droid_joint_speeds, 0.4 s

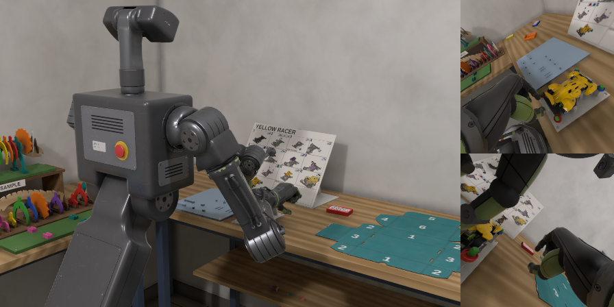R joints 15 24 -40 99 -42 -44 65, 573 -154 77, 68 -10 -73, 73 8 68, 17, tips 15 24 124, 15 70 125, 7 44 74, -10 40 66, -21 39 60. L joints 67 -5 -89 71 40 -115 157, 496 -12 84, 25 -3 -97, -16 -99 -1, 8, tips 15 -30 125, 16 -63 125, 6 -44 74, -10 -40 66, -22 -39 59. Torso joints 455. Base. Camera -905 -1022 664, 77 59 -23, 61 -80 0

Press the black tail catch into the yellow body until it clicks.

[0.09, -0.14, -0.06, -0.25, -0.26, 0.07, 0.10, 0.82, 0.000, 0.000, 0.000, 0.000, 0.000, 0.000, 0.000, 0.000, 0.000, 0.000, 0.000, 0.000, 0.000, 0.000, 0.000, -0.04, -0.06, -0.02, -0.23, -0.05, 0.15, -0.04, 0.91, 0.000, 0.000, 0.000, 0.000, 0.000, 0.000, 0.000, 0.000, 0.000, 0.000, 0.000, 0.000, 0.000, 0.000, 0.000, 0.000, 0.000, 0.000, 0.000]
